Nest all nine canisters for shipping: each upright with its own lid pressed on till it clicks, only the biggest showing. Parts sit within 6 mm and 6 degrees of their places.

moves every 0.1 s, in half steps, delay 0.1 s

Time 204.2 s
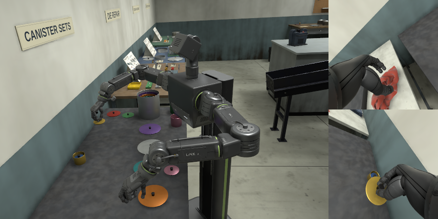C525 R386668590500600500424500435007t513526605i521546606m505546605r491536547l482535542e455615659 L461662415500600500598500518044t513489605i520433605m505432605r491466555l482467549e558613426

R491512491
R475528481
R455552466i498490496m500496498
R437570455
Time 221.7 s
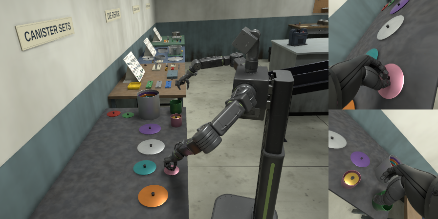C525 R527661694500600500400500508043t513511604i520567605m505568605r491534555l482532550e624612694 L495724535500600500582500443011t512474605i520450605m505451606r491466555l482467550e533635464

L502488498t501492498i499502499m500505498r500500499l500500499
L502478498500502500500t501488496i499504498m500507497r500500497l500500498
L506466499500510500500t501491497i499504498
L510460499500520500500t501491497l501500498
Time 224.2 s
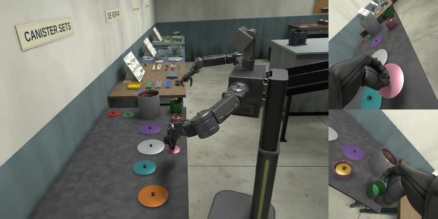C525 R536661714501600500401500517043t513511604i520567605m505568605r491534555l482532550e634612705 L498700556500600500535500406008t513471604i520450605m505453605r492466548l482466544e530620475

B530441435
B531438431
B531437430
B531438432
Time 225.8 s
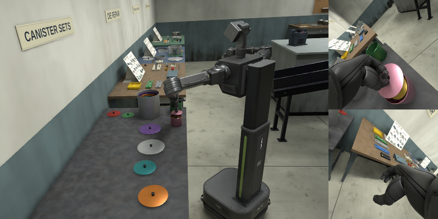C525 R616661801500600500419500559043t513511604i520567605m505568605r491534555l482532550e699612750 L511700676500600500490500401008t511471604i520450605m505452605r492465547l482465543e504620589

hold
hold
L494500487
L489500479
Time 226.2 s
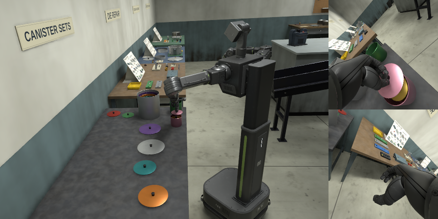C525 R616662801500600500419500559043t513511604i520567605m505568605r491534555l482532550e699612750 L511700677500600500490500401007t511471604i520450605m505452605r491464547l482465543e504620589

L489500479
hold
hold
L500498498
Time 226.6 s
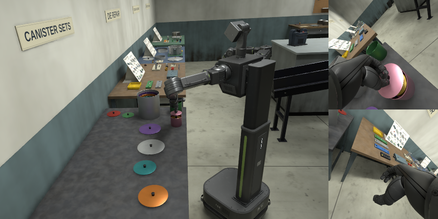C525 R616661801500600500419500559043t513511604i520567605m505568605r491534555l482532550e699612750 L510700674500600500490500401007t511471604i520450605m505452605r491464547l482465543e505620587

hold
hold
L500510498492500503500
L500520498484500504500
L500524500484500504500
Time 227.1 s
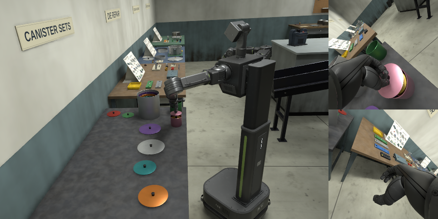C525 R616661801500600500419500559043t513511604i520567605m505568605r491534555l482532550e699612750 L509701674499600498490498401007t511471604i520450605m505452605r491464547l482465543e505620587

L500520500
L502516500
L502512498
L502508502
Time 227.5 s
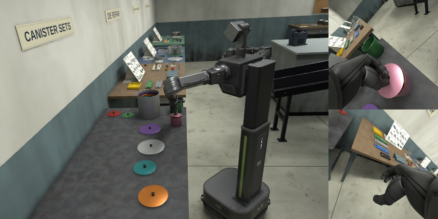C525 R616662801500600500419500559043t513511604i520567605m505568605r491534555l482532550e699612750 L509704674498600492490492401007t511471604i520450605m505452605r491464547l482465543e503620591

L503504508t502489497i498507498m500506498
L501504508504500499500
L502504502510500501500
L501506496514500500500
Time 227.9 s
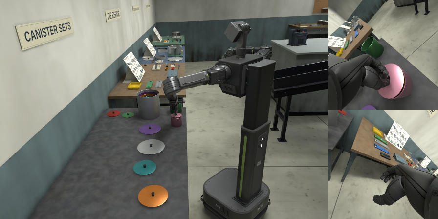C525 R616661801500600500419500559043t513511604i520567605m505568605r491534555l482532550e699612750 L509705675498600493490493401007t512472605i520450605m505453605r491464547l482465543e502621592

L501506492514500500500
L501506492510500499500
L501504492
L499506494
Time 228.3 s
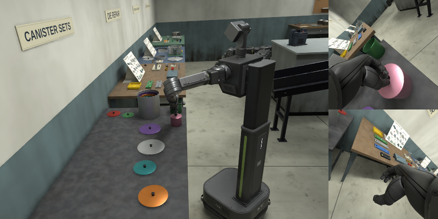C525 R616661801500600500419500559043t513511604i520567605m505568605r491534555l482532550e699612750 L509706675498600500490500401007t512472605i520450605m505453606r491464547l482465543e503621590

L499510496
L501514496
L501516496
L499516496
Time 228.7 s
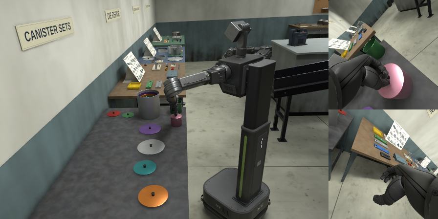C525 R616661801500600500419500559043t513511604i520567605m505568605r491534555l482532550e699612750 L509707675498600501490501401007t512471605i520450605m505453606r491464547l482465543e503621590

L499516496t502488496i499505498m500506497
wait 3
L499508496t502486495i499506498m500507496
L499500496t502483494i499508498m500509496
L499496496
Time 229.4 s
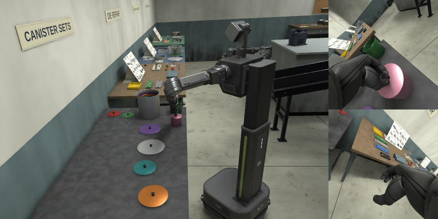C525 R616662801500600500419500559043t513511604i520567605m505568605r491534555l482532550e699612750 L509707675498600500490500401007t512471604i520450605m505452605r491464547l482465543e503622590

L499492496502500500500
L501488496i498508497
L502480500
L503468518
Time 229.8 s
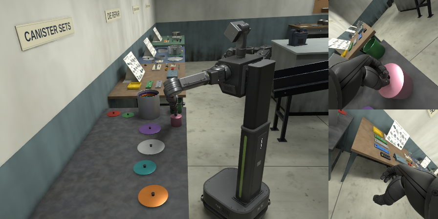C525 R616662801500600500419500559043t513511604i520567605m505568605r491534555l482532550e699612750 L509707674499600501490501401007t512471604i520450605m505453606r491464547l482465543e504622589

L504454538
L504434566
L504414584
L506402598
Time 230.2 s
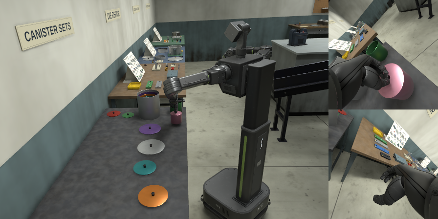C525 R616661801500600500419500559043t513511604i520567605m505568605r491534555l482532550e699612750 L509701679499600501490501401007t513470604i520449605m505453606r491464547l482465543e503620591

L507398602500500500500
L506400606
L506408608500500498500e480464600
L507432618e484466614
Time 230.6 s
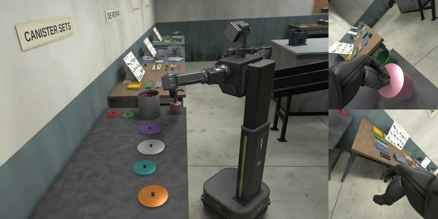C525 R616661801500600500419500559043t513511604i520567605m505568605r491534555l482532550e699612750 L510685696499600501490500401007t513470604i520449605m505453605r491464547l482465543e499616602

L507458628e490474627
L508486634e499492642
L506500635e508500638
L507508616
